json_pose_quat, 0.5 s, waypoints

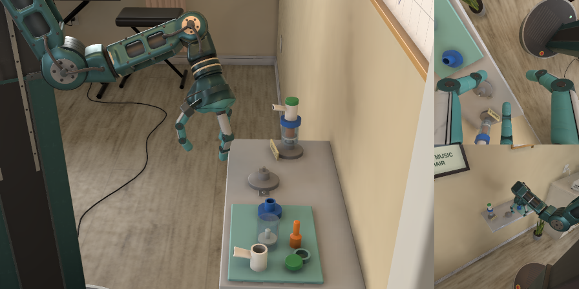R 273 357 108, 0 0 -100, -100 -3 0, 80, tips 0 -48 153, 42 24 153, -42 24 153. Base. Camera 1205 -133 702, -77 41 -49, 48 88 -1
{"arm": {"position": [0.273, 0.357, 0.108], "rotation": [0.000, 0.717, -0.697, 0.000], "gripper": 0.080, "thumb": [0.000, -0.048, 0.153], "index": [0.042, 0.024, 0.153], "middle": [-0.042, 0.024, 0.153]}, "base": [0.000, 0.000, 0.000]}

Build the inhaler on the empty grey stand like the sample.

{"arm": {"position": [0.271, 0.358, 0.108], "rotation": [0.000, 0.717, -0.697, 0.001], "index": [0.042, 0.024, 0.152]}, "base": [0.028, 0.000, -0.018]}
